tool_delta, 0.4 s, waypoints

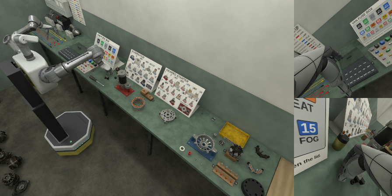R -406 1251 1435, 4 100 -2, 94 -4 -35, 0, tips 18 39 122, 19 62 123, 7 47 72, -11 43 64. L -1027 949 1713, 0 100 0, -67 0 -75, 104, tips 9 10 133, 25 -112 135, 6 -113 135, -11 -113 131. Base. Camera 1254, 1 76 66, 100 -2 0

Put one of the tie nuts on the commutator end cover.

R499501465500500493500t500505498i501496498m500501498r500502497 L500499500 B500500500
